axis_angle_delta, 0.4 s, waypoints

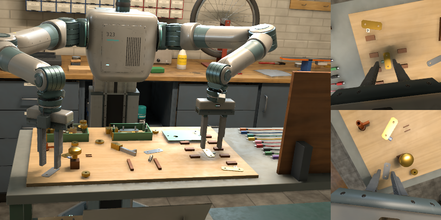R 741 -300 924, 0 0 -100, 50 87 0, 38. L 622 253 925, 0 0 -100, -1 -100 0, 50. Base. Camera 2021 -291 1481, -93 24 -28, 23 97 7

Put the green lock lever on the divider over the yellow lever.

right position: 0.0 0.0 0.0
left position: 0.0 0.0 -2.2
base: 0.0 0.0 0.0
